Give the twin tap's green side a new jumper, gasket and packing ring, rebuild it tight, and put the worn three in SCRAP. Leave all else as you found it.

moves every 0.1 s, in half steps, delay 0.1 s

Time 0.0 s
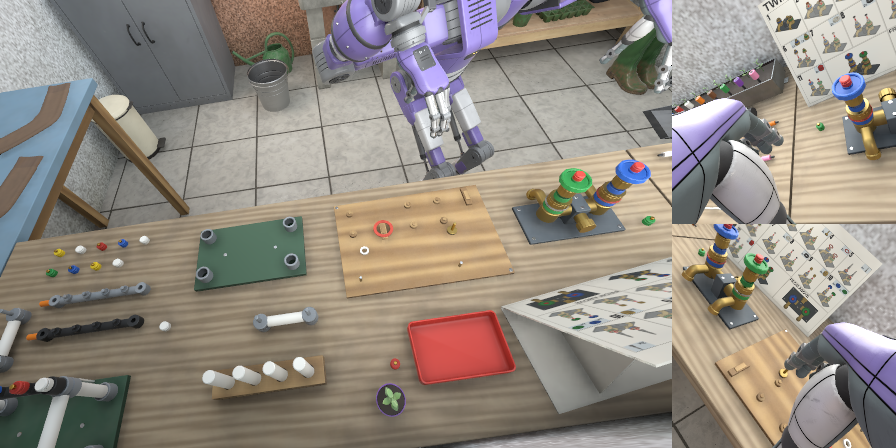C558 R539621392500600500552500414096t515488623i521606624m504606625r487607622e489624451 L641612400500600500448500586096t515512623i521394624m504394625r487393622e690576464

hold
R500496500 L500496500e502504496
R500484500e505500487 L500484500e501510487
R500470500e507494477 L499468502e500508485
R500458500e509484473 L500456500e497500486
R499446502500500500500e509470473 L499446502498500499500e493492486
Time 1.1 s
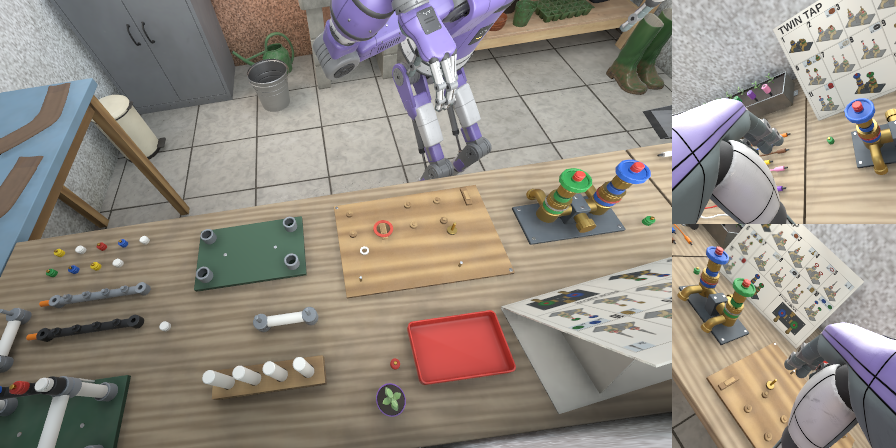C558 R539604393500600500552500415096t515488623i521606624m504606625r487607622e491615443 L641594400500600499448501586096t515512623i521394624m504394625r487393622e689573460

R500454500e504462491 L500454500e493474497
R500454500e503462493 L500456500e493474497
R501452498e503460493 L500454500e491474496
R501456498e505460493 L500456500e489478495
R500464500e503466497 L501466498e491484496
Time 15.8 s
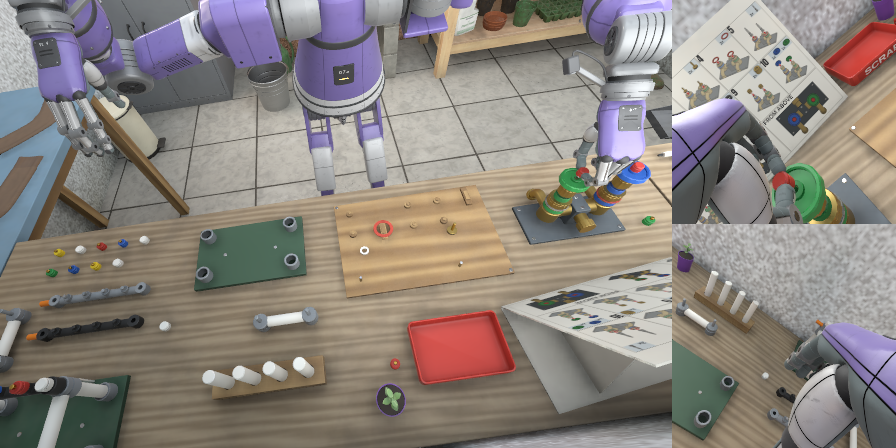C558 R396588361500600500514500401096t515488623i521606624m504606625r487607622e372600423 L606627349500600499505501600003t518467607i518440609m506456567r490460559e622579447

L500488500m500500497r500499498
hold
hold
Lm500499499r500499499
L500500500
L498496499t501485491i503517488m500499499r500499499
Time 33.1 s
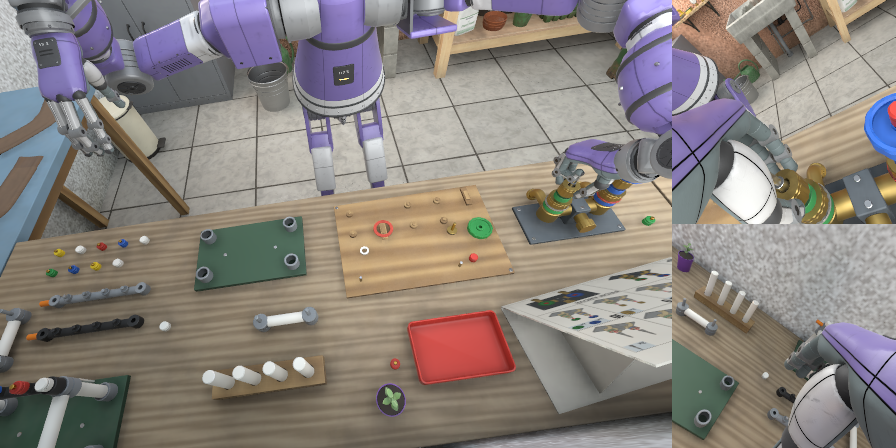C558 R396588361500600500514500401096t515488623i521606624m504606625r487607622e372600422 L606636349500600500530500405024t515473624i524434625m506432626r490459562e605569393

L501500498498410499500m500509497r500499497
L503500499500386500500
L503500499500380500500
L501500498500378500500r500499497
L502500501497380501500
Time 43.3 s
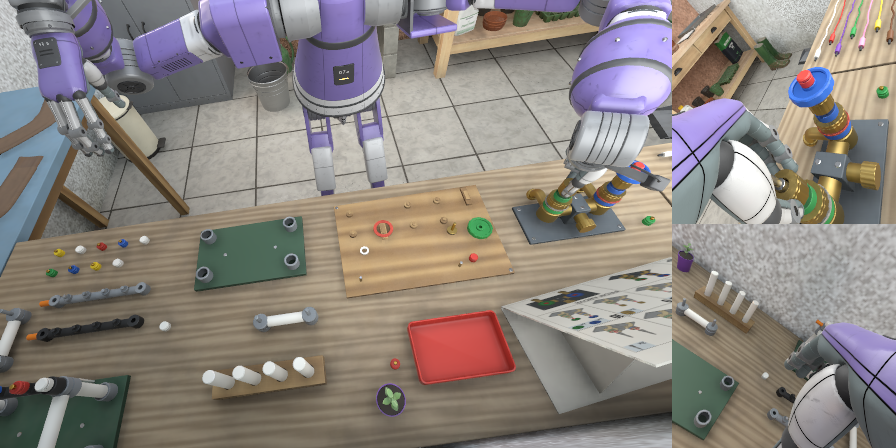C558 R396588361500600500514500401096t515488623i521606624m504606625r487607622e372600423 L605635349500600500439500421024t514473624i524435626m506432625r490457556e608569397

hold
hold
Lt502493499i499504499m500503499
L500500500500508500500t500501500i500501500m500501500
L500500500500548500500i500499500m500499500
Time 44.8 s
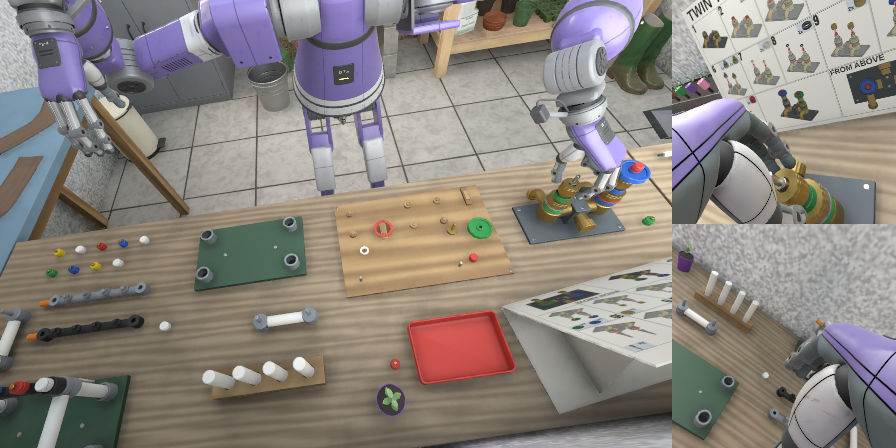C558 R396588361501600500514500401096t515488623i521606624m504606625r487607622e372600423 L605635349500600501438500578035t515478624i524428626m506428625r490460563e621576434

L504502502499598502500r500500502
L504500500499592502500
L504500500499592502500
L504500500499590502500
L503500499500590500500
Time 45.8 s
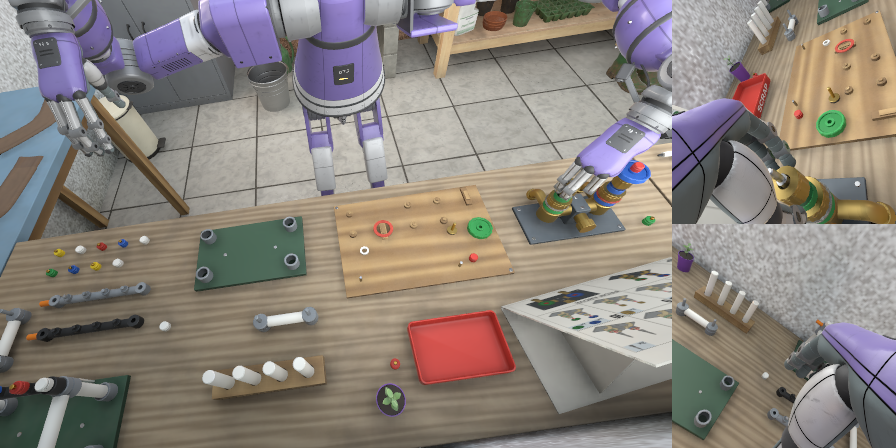C558 R396588361500600500514500401096t515488623i521606624m504606625r487607622e372600423 L606635350500600500587500550035t515478624i524428626m506428625r490460566e621577433

L499498497500620500500
L498500499500618500500e459488388
L498500499501618498500
L501500498501620498500
L500502500502620496500e455486425
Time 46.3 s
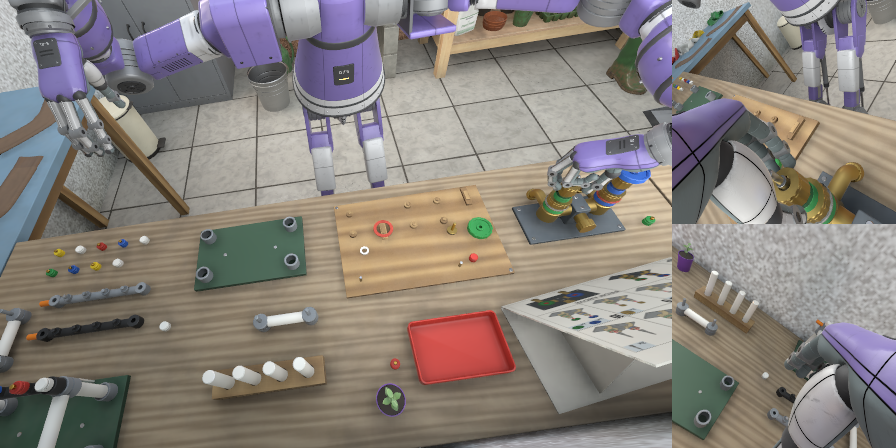C558 R396588361500600500514500401096t515488623i521606624m504606625r487607622e372600423 L606635349500600499587500450035t515478624i524428626m506428625r490460566e613574406

L500502500502618496500
L500498500502598496500
L502500501503554499500
hold
hold
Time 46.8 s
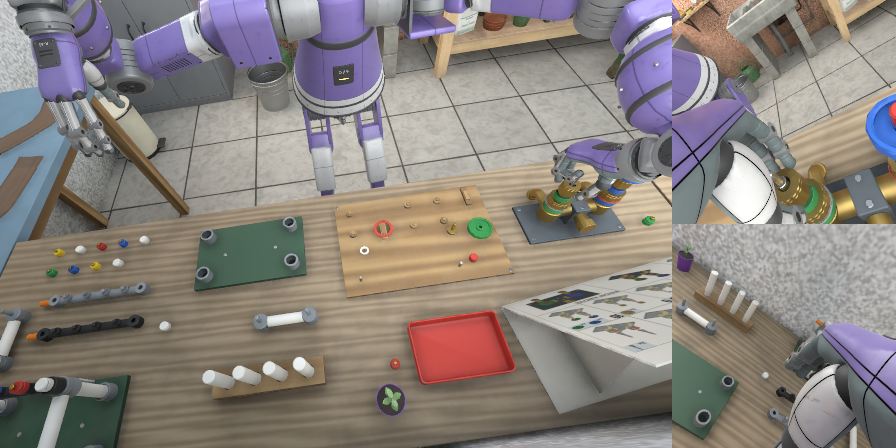C558 R396588361500600500514500401096t515488623i521606624m504606625r487607622e372600423 L606635349500600500529500404035t515478624i524428626m506428625r490460566e606572394

L500500500
Lt500495500i500507500m501505500
hold
Li499507499m500505500
L501500498498498499500t500496500i499502499m500500499
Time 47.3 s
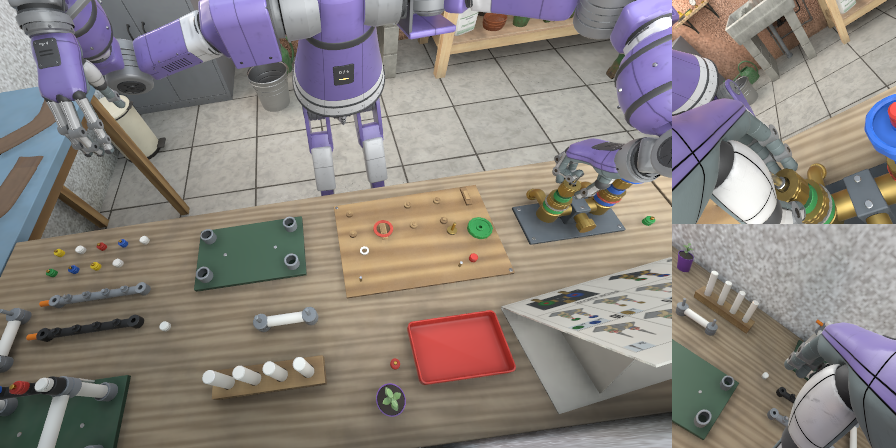C558 R396588361500600500514500401096t515488623i521606624m504606625r487607622e372600423 L606635349500600501529500404027t515474624i524433626m507431626r490460566e606572393

L501500498t501496499i499505499m500503499
L501500498500496500500t501490498i499508499m500506498r500500498
L500500500500474500500t501486496i499511497m499510497r500500497
L500500500500434500500r500500497e511502515
L502500501500400500500r500500497
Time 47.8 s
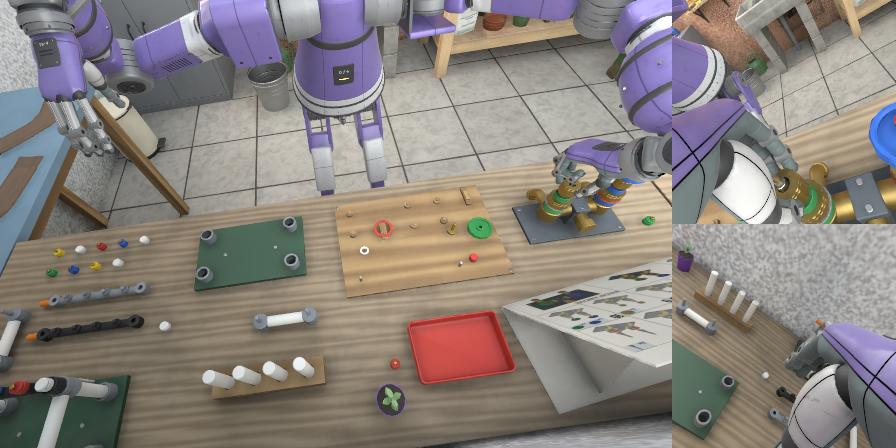C558 R396588361500600500514500401096t515488623i521606624m504606625r487607622e372600423 L606635349500600500541500409024t514472624i524434626m506432625r490460563e606572394

L503500499500384500500t502486496r500500497
L502500501500382500500r500500497e543504576
L500500500498380499500r500499497
L500500500497382501500
L502500501497382501500r500499498e542508614
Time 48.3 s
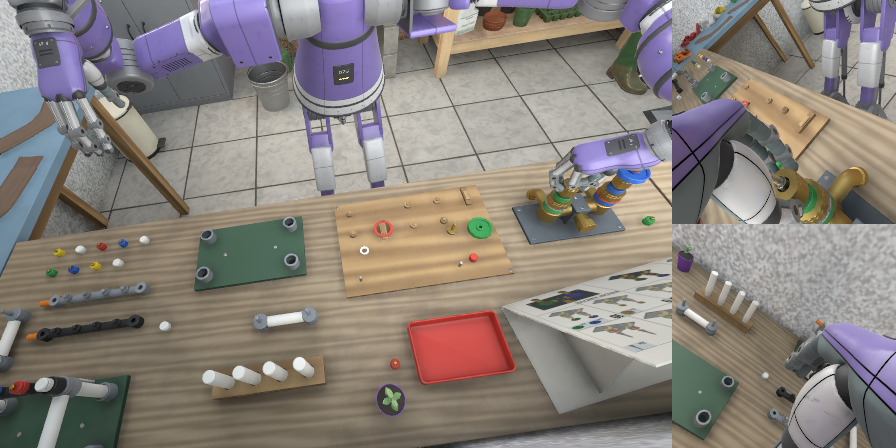C558 R396588361501600500514500401096t515488623i521606624m504606625r487607622e372600423 L606635349501600501599499485023t514472624i525434626m506433625r490459559e615573409

L502500501499382502500
L500500500500382500500r500499498
L500500500498388499500
L502500501498396499500
L502500501498402499500
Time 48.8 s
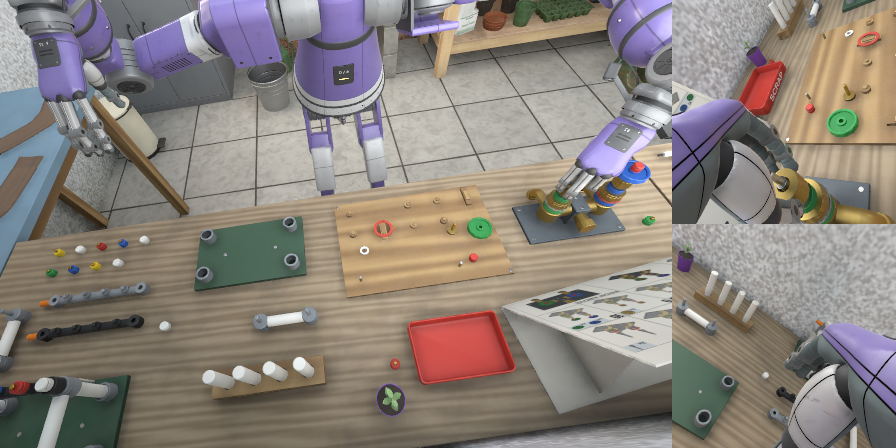C558 R396588361500600500514500401096t515488623i521606624m504606625r487607622e372600423 L605635350500600502572498570023t514472624i525434625m506433625r490458556e622578436

L500500500498404499500
L500500500498406499500
L500500500498408499500
L501500498500406500500
L501500498498402499500
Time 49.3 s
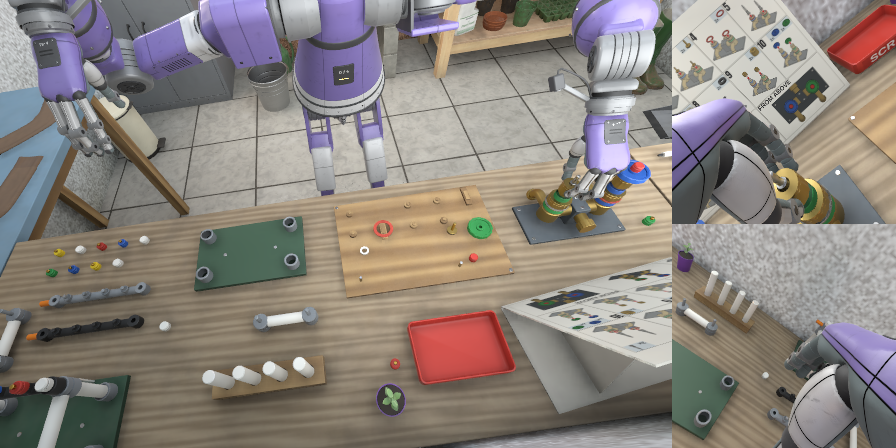C558 R396588361500600500514500401096t515488623i521606624m504606625r487607622e372600423 L605635350500600501489499599023t515472624i525434625m506433625r490458556e622582446

L501500498498394499500e503474441
L501500498500386500500m501506498r500499500
Re499500502 L501500498500384500500e487454393
L501500498500382500500
L503498499500382500500
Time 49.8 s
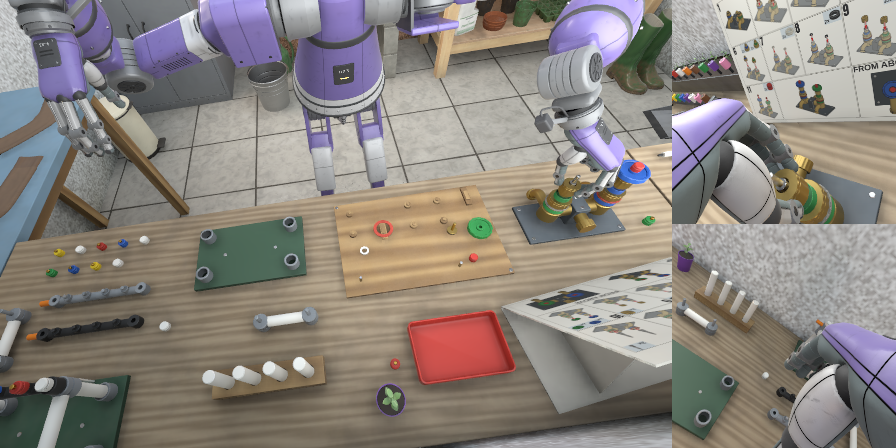C558 R396588361500600500514500401096t515488623i521606624m504606625r487607622e372600423 L605635349499600500418499557023t514473624i525435625m506433625r490457556e621575430

L501498498500380500500e462474392
L501498498501380498500
L501498498501380498500e461494417
L503500499502382501500t504485496i498508498e463502431
L502500501499388502500e466490445
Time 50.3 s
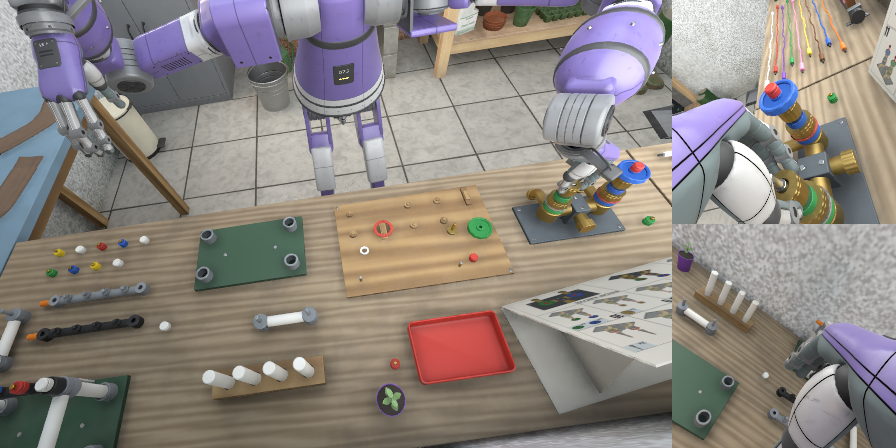C558 R396588361500600500514500401096t515488623i521606624m504606625r487607622e372600423 L605635349500600499409500458024t513473624i525436625m507433625r490457556e612570404

L500498500500424500500
L501498498500464500500
hold
hold
L500500500500502500500t504488497i498507498m500506498
L500500500500510500500t501496499i499503499m500502499
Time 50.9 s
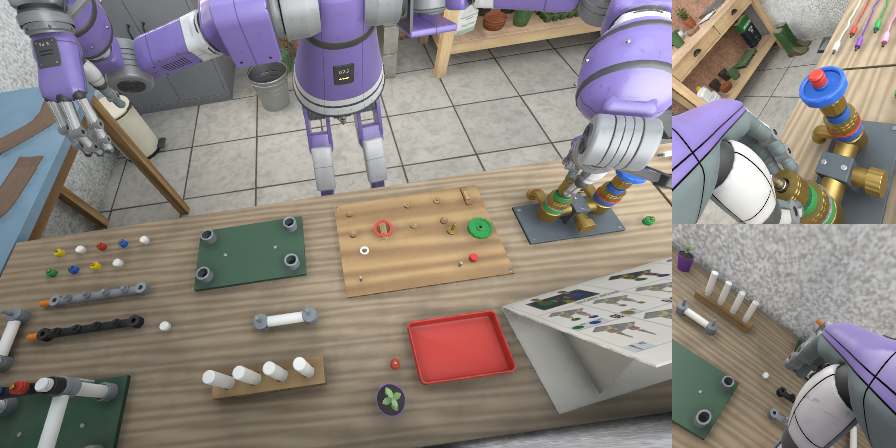C558 R396588361500600500514500401096t515488623i521606624m504606625r487607622e372600423 L605635349500600500444500417024t514473624i524435626m507433625r490457556e607569397

L500500500500548500500t500501500i500499500m500499500
L500500500500588500500i500499500m500499500
L498500499500612500500t500502500i500498500m500498500e532488554
L497500501500616500500t499502500i500498500m500498500
L499500502500614500500t499503500i500497500m500496500
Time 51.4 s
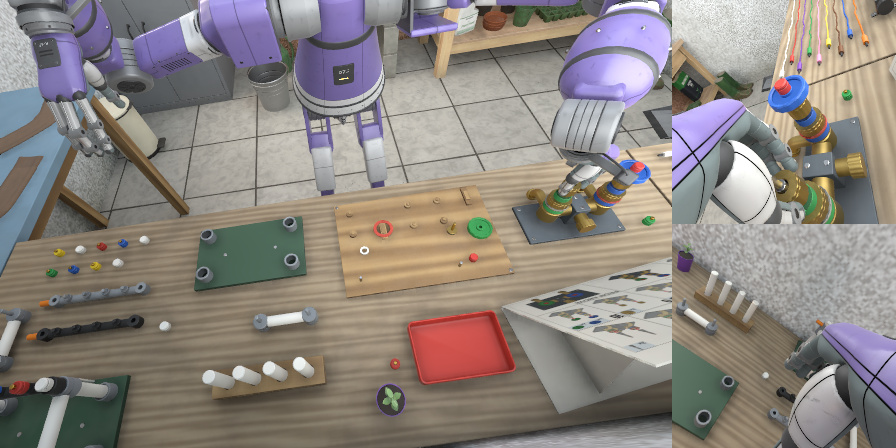C558 R396588361500600500514500401096t515488623i521606624m504606625r487607622e372600423 L605635349500600500410500456028t514475624i524433626m507431625r490457556e611568403

L499500502500616500500t500502500i500497500
L499500502499616502500i500496500m500499500r500502504
L501500503500616500500t501501500r500503506
L501500503500614500500i499499500r500503507
L501500503500612500500r500501505
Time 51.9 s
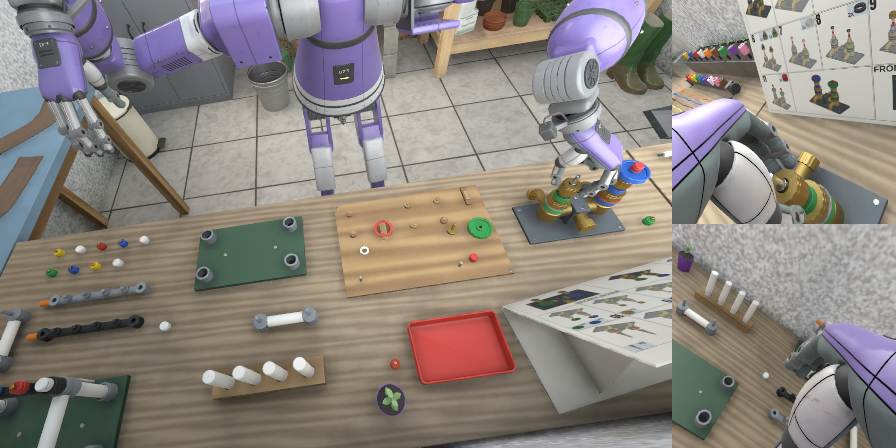C558 R396588361501600500514500401096t515488623i521606624m504606625r487607622e372600423 L605635349500600500415500553035t514478624i524428626m507428625r490459560e621574428

L502500501499608502500r500500504
L504500502499600502500
L504500502499596502500
L504502500499592502500
L504500500499592502500
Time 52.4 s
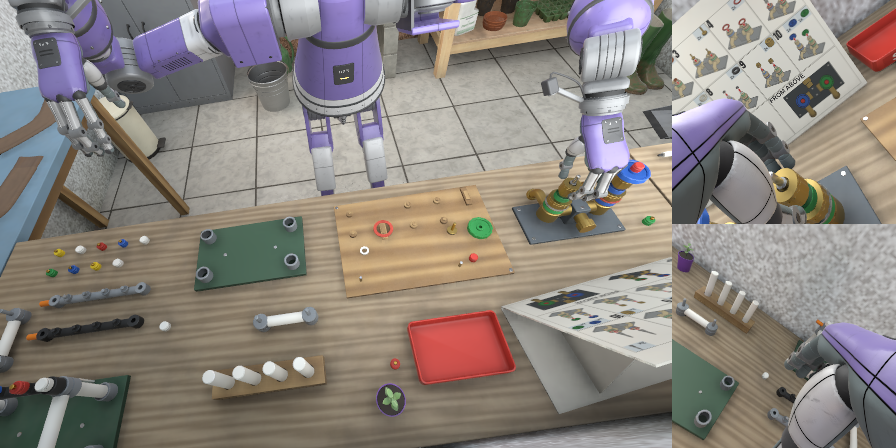C558 R396588361501600500514500401096t515488623i521606624m504606625r487607622e372600423 L605635350500600501492499600035t514478624i523428626m507428625r490460566e622581446

L503500499500592500500
L503498499500594500500
L501500498500600500500
L501500498500608500500
L501500498500614500500e488472398
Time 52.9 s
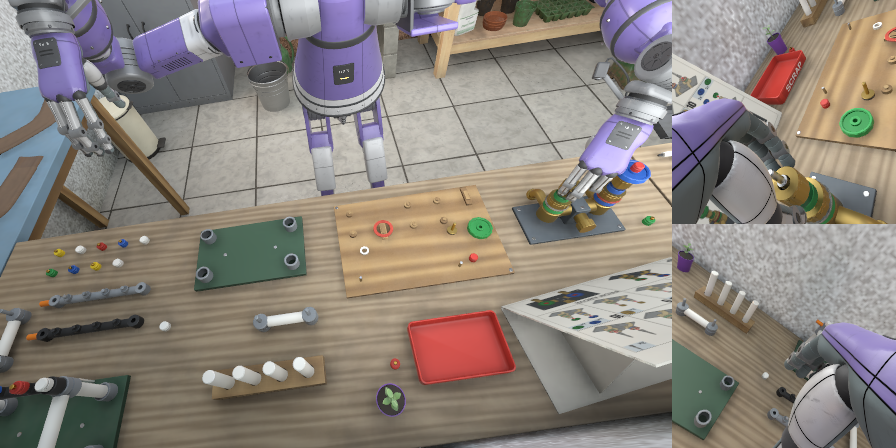C558 R396588361500600500514500401096t515488623i521606624m504606625r487607622e372600423 L606635350500600501567499574035t514478624i523428626m507428625r490460566e622578438

L501500498500618500500
L501498498500616500500
L498500499502616501500
L498500499502588501500e466494415
L498500499501544498500
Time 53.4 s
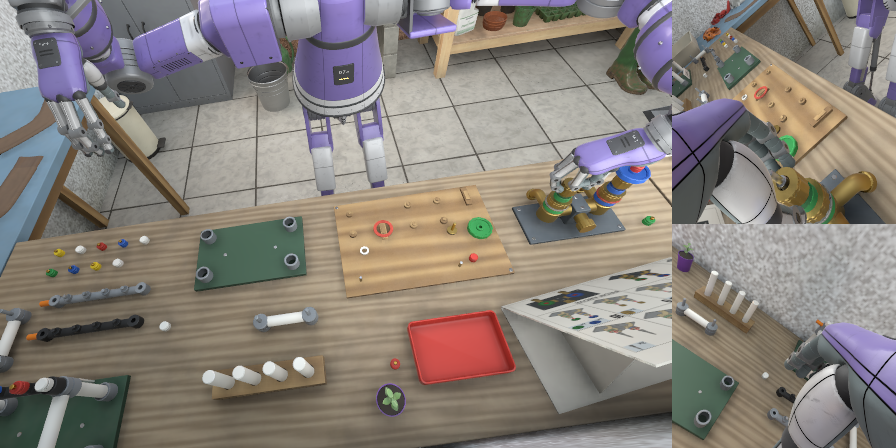C558 R396588361500600500514500401096t515488623i521606624m504606625r487607622e372600423 L606635349500600500599500483035t514478624i523428626m507428625r490460566e616575411

hold
hold
L502500501
hold
Lt501497501i500504500m500504500
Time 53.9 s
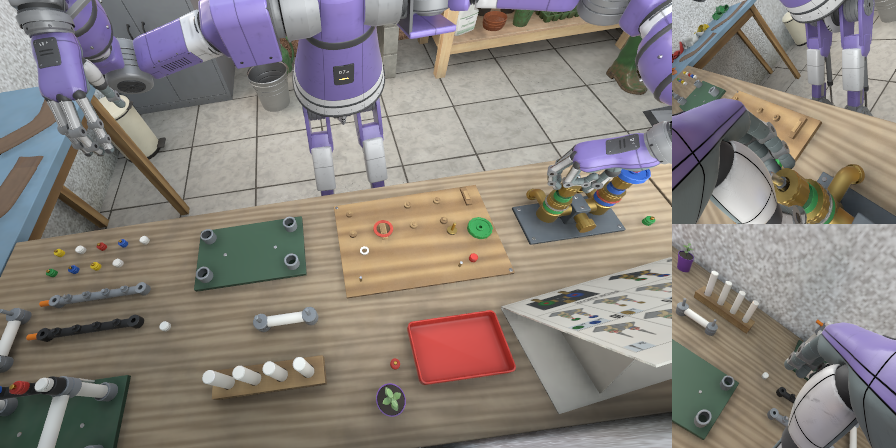C558 R396588361500600500514500401096t515488623i521606624m504606625r487607622e372600423 L606635349500600500593500464035t514478624i523428626m507428625r490460566e614574406

Lt501496501i500506500m500505500
Lt501495500i500506500m500505500
Lt500494500i500501500m499500500
Lt500496499i500503499m500502499
L503502499500498500500t501491498i499506498m500505498r500499498
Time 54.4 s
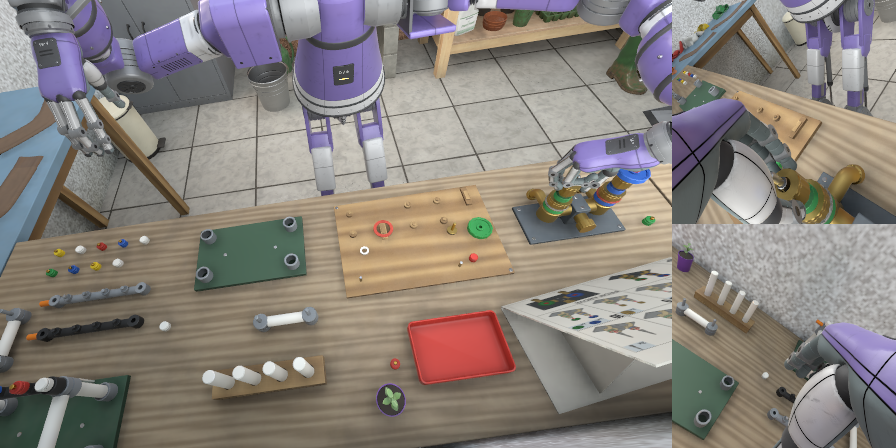C558 R396588361500600500514500401096t515488623i521606624m504606625r487607622e372600423 L606635349501600500593499464027t515473625i524432626m506430626r490460566e614574406

L500502500500486500500t501486496i499510498m500509497r500500497
L500500500500446500500t501486496i499509498r500500497
L502500501500408500500t501486496i499510498m499509497r500500497
L501500503499390502500r500500497e536506608
L501500503499384502500t502486496r500500497
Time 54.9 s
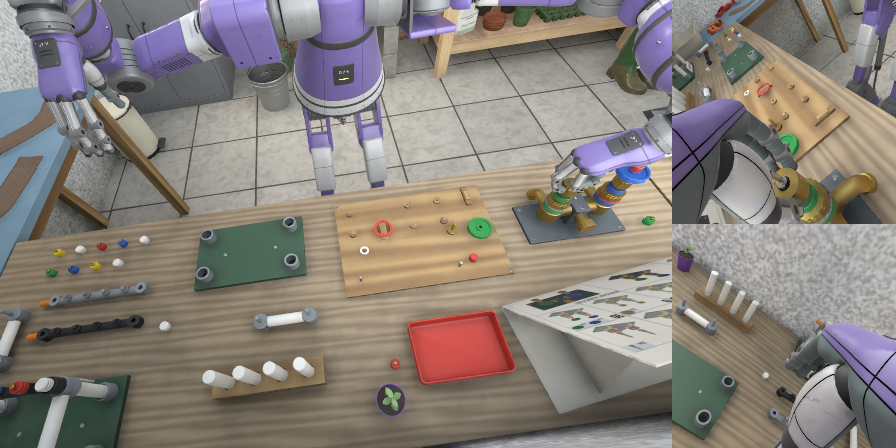C558 R396588361500600500514500401096t515488623i521606624m504606625r487607622e372600423 L606635349501600501600499506024t514471624i524433626m506432625r490459562e617575415

L500500500500382500500r500499497
L500500500500384500500
L500500500498394499500i498510497r500499497
L500500500498402499500
L500500500498406499500
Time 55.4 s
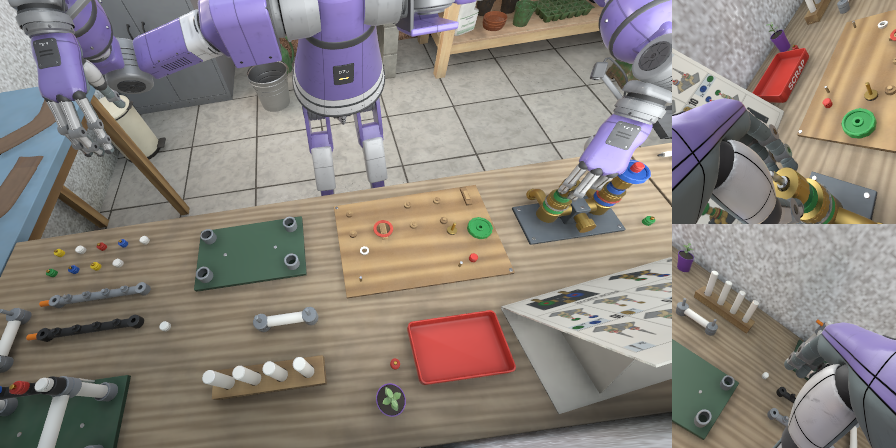C558 R396588361500600500514500401096t515488623i521606624m504606625r487607622e372600423 L605635350500600501550499586024t515472624i524434626m506433625r490458557e622579440

L500500500498408499500r500499499
L498500499500408500500
L500500500497404501500
L501498498498402499500
L501498498500396500500
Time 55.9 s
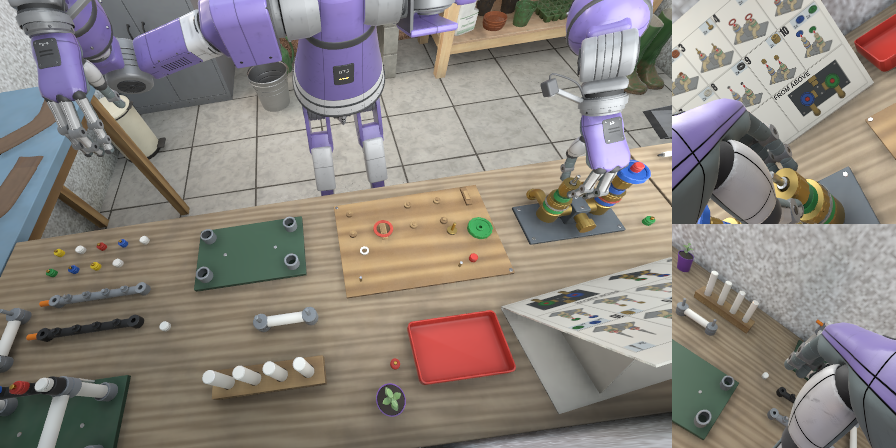C558 R396588361500600500514500401096t515488623i521606624m504606625r487607622e372600423 L605635350499600500472500596024t514472624i524434626m506433625r490457556e622581446

Re499500502 L499498497500386500500e497464408
L502498496498384499500
L502498496499382497500
L501498498500382500500t504484496i498508498e470468384
L501498498502384501500m501506499
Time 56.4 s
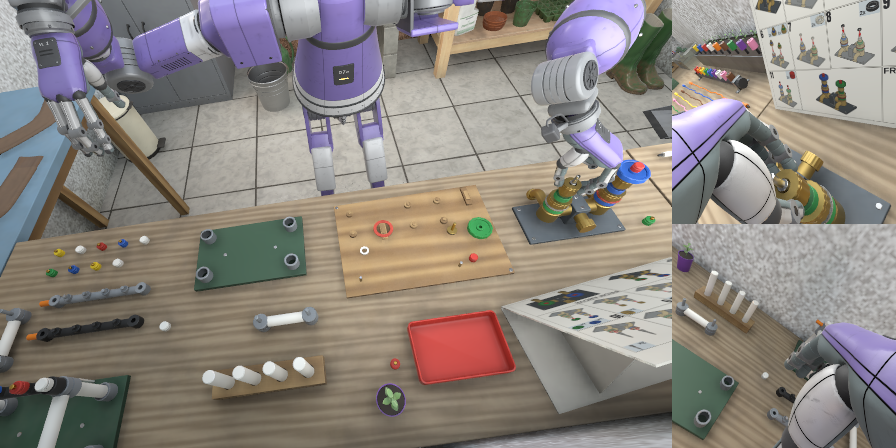C558 R396588361500600500514500401096t515488623i521606624m504606625r487607622e372599423 L605635349500600499404500529024t514473624i524435625m506433625r490457556e620574424

L501498498502384501500
L501500498502382501500e459494414
Re502504494 L501500498500382500500e460488428
L502498496500386500500e460476438
L501492498500420500500
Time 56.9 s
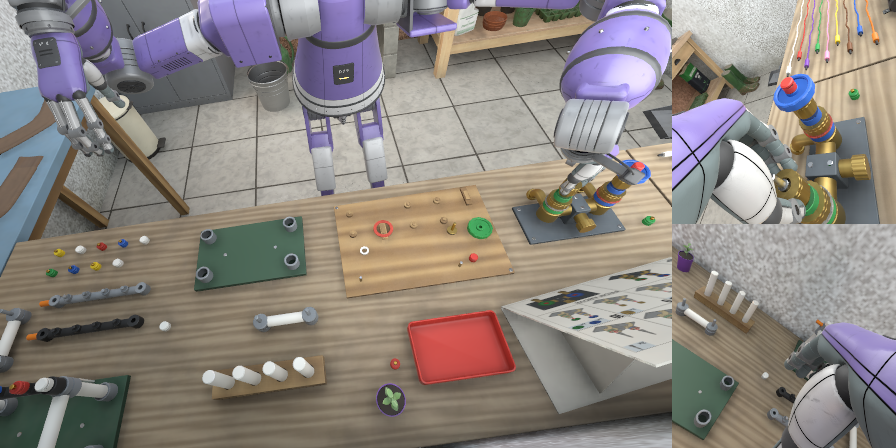C558 R396588361500600500514500401096t515488623i521606624m504606625r487607622e372600423 L605635349501600500425500434024t515473624i524434626m506433626r490457556e611570402

L501482498
L501484498499492502500
hold
hold
hold
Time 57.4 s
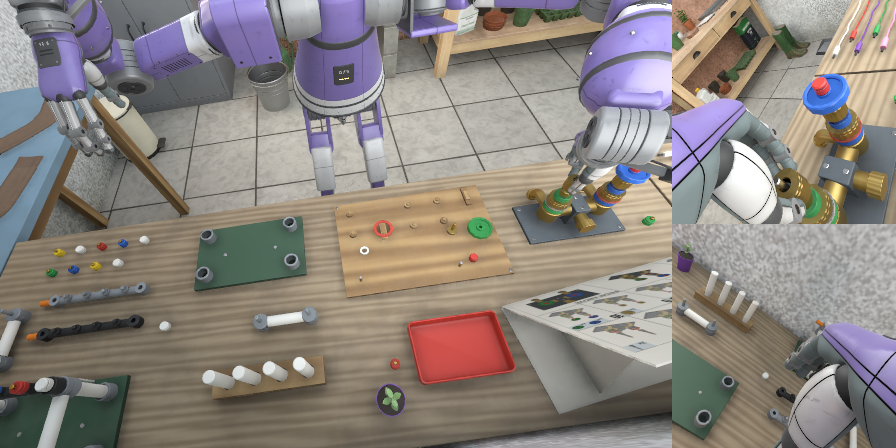C558 R396588361500600500514500401096t515488623i521606624m504606625r487607622e372600422 L605632349501600500444500417024t516473624i524434626m506433626r490457556e608568397

hold
L500480500t501484495i498509497m500506497e499486502
Re501500498 L500462500e497470503
L500446500e492458503
L497444501500502500500
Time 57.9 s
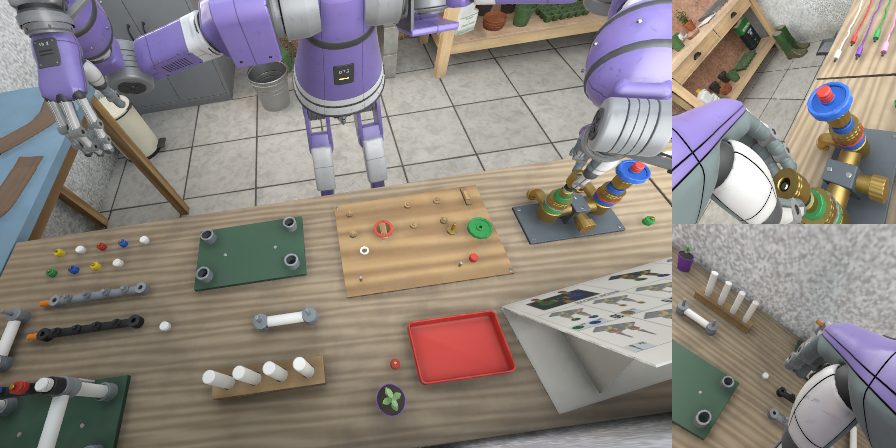C558 R396588361500600500514500401096t515488623i521606624m504606625r487607622e373600422 L605627349500600500444500417024t515472624i523434625m506433625r490457556e607565397

L484438496500520500500
L465442490500544500500e491464505
L438478483500576500500e489470500
L418526479500600500500e491488494
L410560478500612500500e495504491
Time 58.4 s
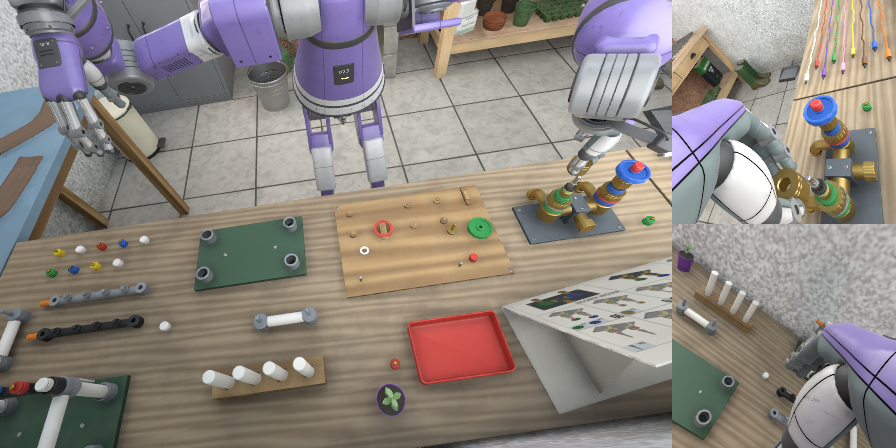C558 R396588361500600500514500401096t515488623i521606624m504606625r487607622e373600422 L596617346500600499417500445024t515472624i523433625m506433625r490457556e605556399

L410568476500614500500e496508490
L410570478500614500500e500522489
L408570477500614500500
L406574477501616503500
L407572475501616503500
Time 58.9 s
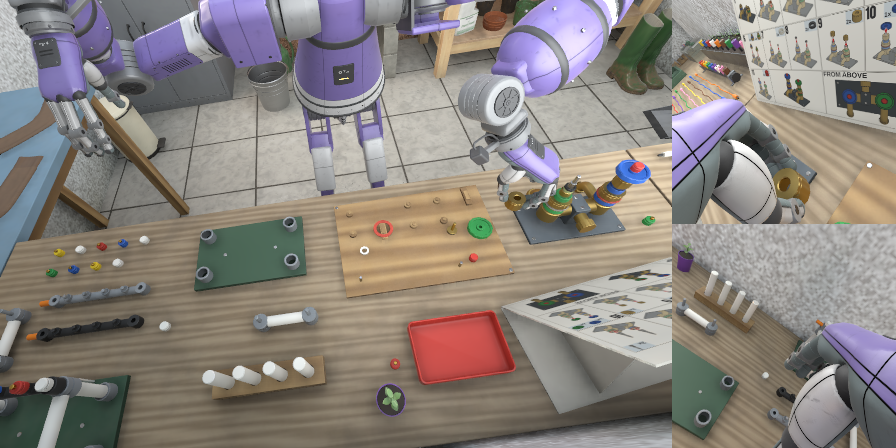C558 R396588361500600500514500401096t515488623i521606624m504606625r487607622e373600422 L573635341501600500409501541024t515472624i523433625m506433625r490457556e605560396

Re500498500 L408572476499616502500e514556502
L412570477499612502500
L422564479499602502500
L434554482499586502500e503542497
L454552486499560502500e503542497
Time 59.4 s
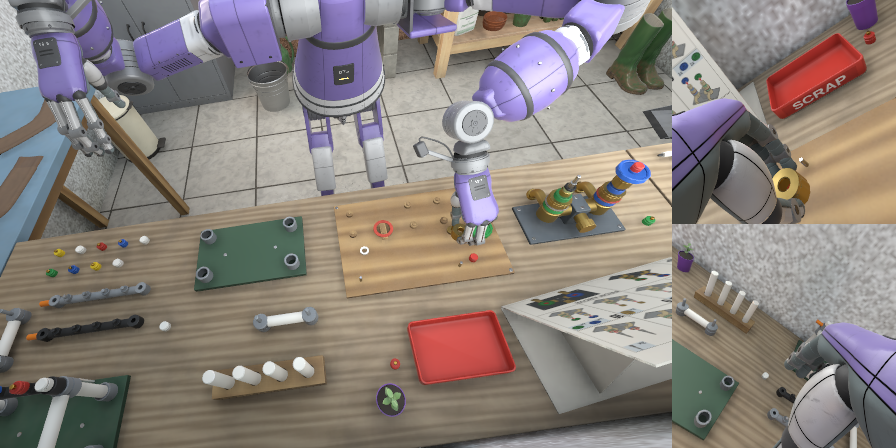C558 R396588361500600500514500401096t515488623i521606624m504606625r487607622e373600422 L551652335501600501483499598024t515472624i523433625m506433625r490457556e606571394

L478546491499532502500e500534496
L493538495498514504500e499522497
L498530499499504502500
L501516498t501485496
hold
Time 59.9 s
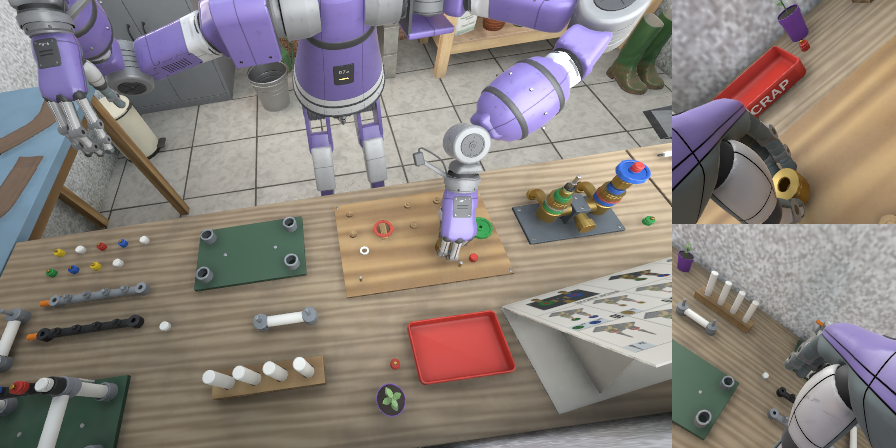C558 R396588361500600500514500401096t515488623i521606624m504606625r487607622e373600422 L546662334500600501505499600024t515472624i523433625m506433625r490457556e605578393

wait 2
Lt501492498i499505499m500503499
Lt501500500i500501500m500501500
Lt500501500i500499500m500499500
L500496500t500501500i500498500m500498500
L500478500t500501500i500498500m500497500
L504456502t500502500i500497500m500497500
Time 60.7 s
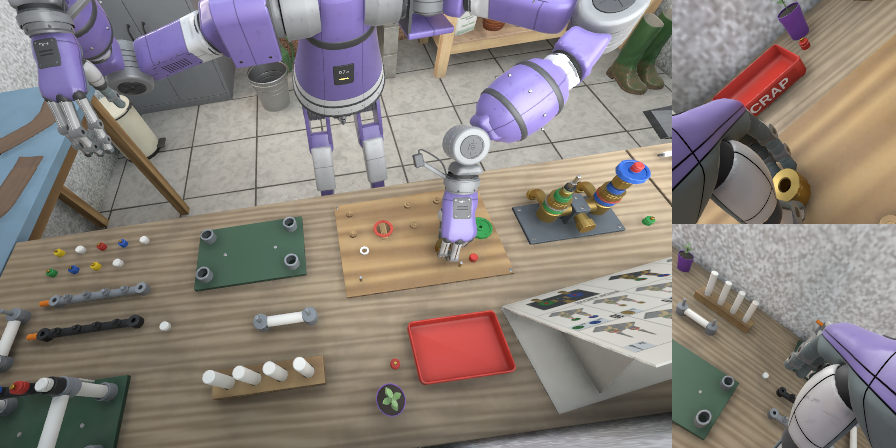C558 R396588361500600500514500401096t515488623i521606624m504606625r487607622e373600422 L546662333500600500505500600028t515475624i524432626m506431625r490457556e605579392

L517430505t500504500i500497500m500497500
L537416511r500501504e531454551
L562418517r500501505
L582432523i500499500r500501505e548488593
L593444527r500501505
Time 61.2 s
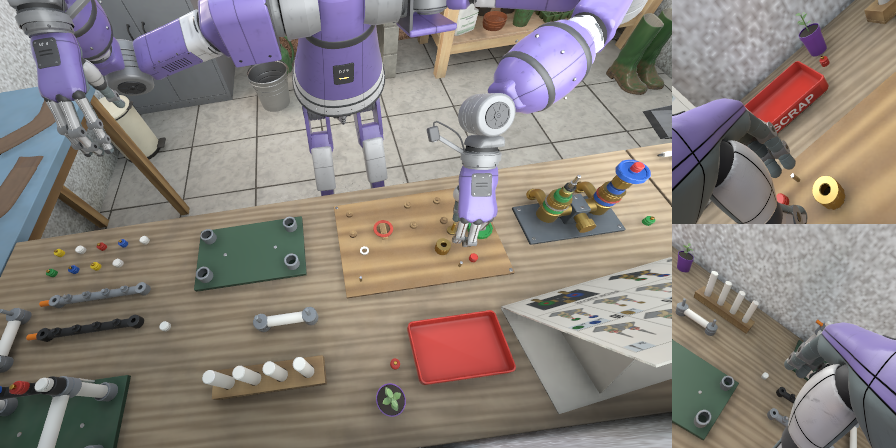C558 R396588361501600500514500401096t515488623i521606624m504606625r487607622e373600423 L551647335500600500505500600035t515478624i524428626m506428625r490458558e611570403

L597446527r500501505
L600444526
L597450527
L600448526
L598450525
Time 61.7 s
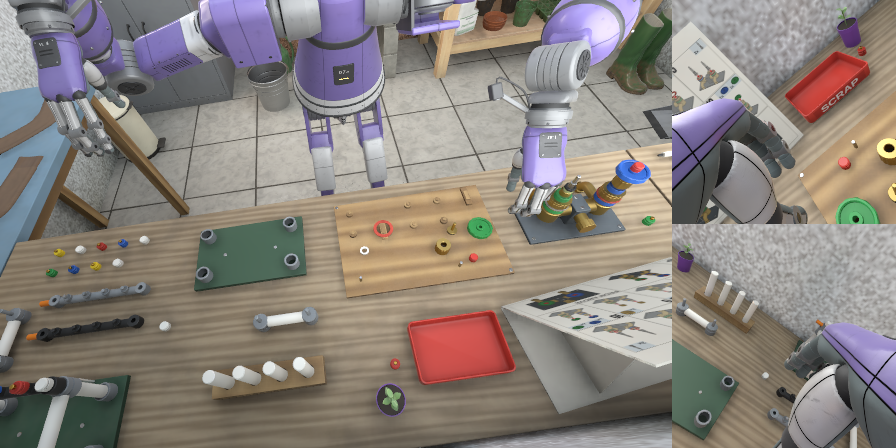C558 R396588361501600500514500401096t515488623i521606624m504606625r487607622e373600422 L577631342499600500504500600036t515479624i524427626m506427625r490459565e621573429

L600454526
L597464527
L580506522
L557548515
L529566508
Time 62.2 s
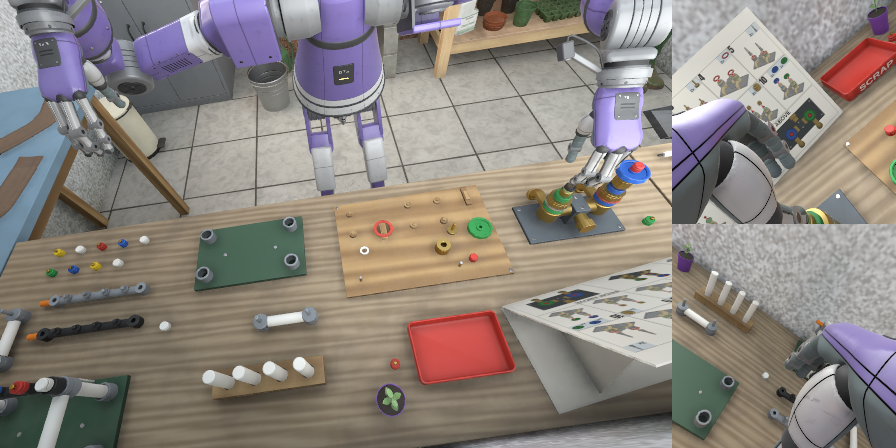C558 R396588361501600500514500401096t515488623i521606624m504606625r487607622e373600422 L601622349499600500505500600036t515479624i524427626m506427625r490459566e622580445

L510554502
L500542500
L500528500
L498514499
L500506500
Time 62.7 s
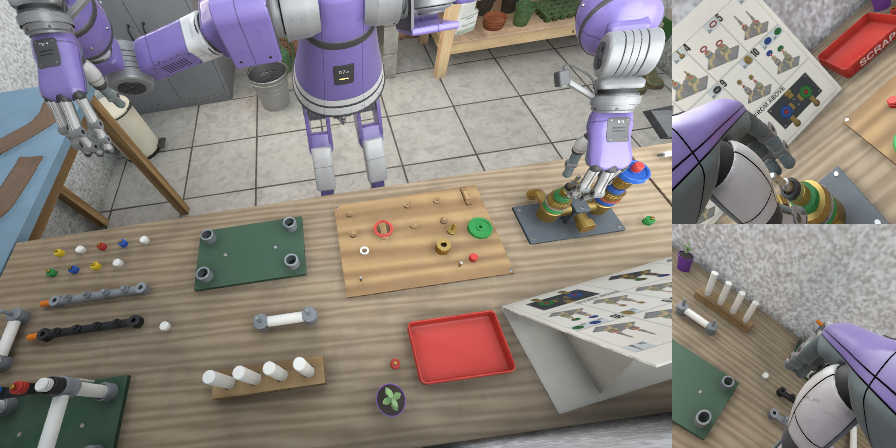C558 R396588361500600500514500401096t515488623i521606624m504606625r487607622e373600422 L605635350500600500505500600036t515479624i524427626m506427625r490459566e622582447

hold
hold
Lt500497500i500504500m500503500
Lt500492500i500509500m500508500
Lt500488500i500513500m500512500
Lt500489500i500506500m500511500
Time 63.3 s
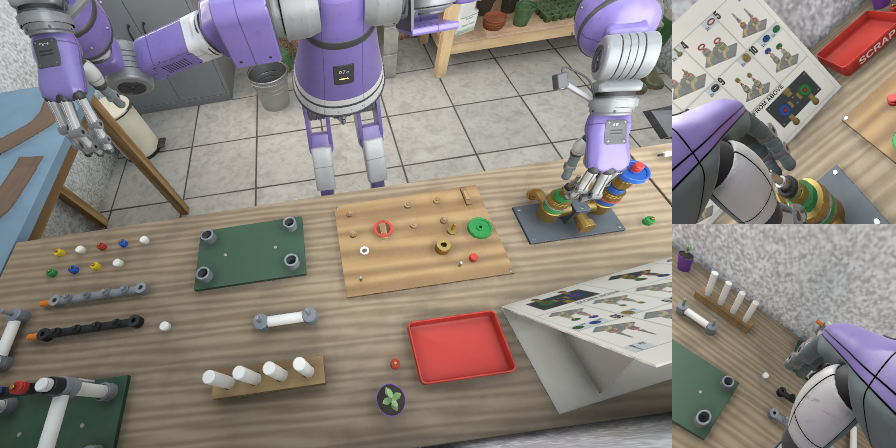C558 R396588361500600500514500401096t515488623i521606624m504606625r487607622e373600422 L605635350500600500505500600029t515476624i524432626m506431625r490459566e622582447

Lt500496500i500506500m500505500
Lt500500499i500503499m500501499
Lt501496498i499505498m500502498r500500499
Lt501494498i499503499r500500497
L500496500t501495499
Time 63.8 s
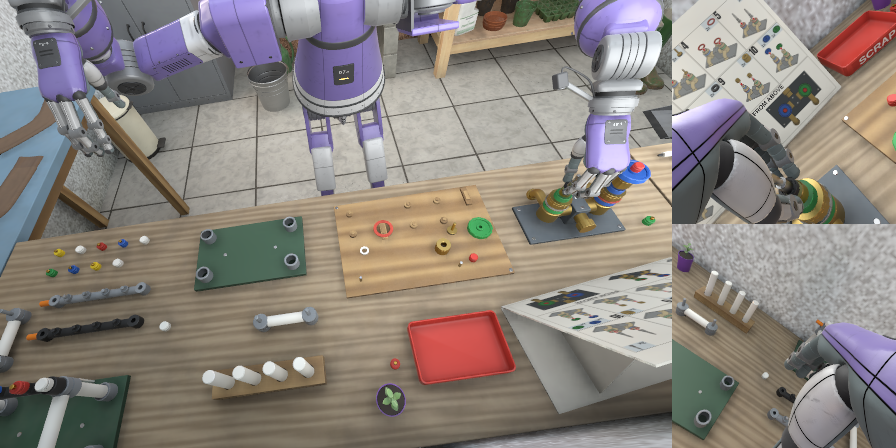C558 R396588361500600500514500401096t515488623i521606624m504606625r487607622e373600422 L605635350500600500505500600014t515469624i524440625m506439625r490459565e622582447

L500482500r500500497
L500464500t500496499m500502500r500499498
L500450500
L498442499
L492432499
